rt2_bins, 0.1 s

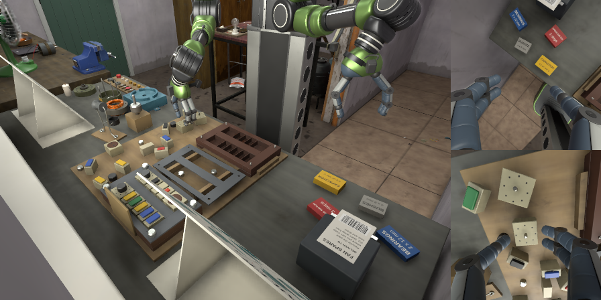R 303 -168 62, 0 0 -100, 26 97 -1, 51, tips 0 -34 145, 12 34 146, -12 34 146. L 232 396 216, 17 27 -95, 39 -90 -19, 80, tips 0 49 146, 12 -48 147, -12 -48 147. Base. Camera 941 479 558, -66 -48 -59, -57 82 -3

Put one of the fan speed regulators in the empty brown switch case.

0 128 128 125 128 128 128 168 128 130 128 128 126 128 128 126 128 128 128 128 128 128 128 94 128 128 128 128 128 128 128 128 128 128 128 128
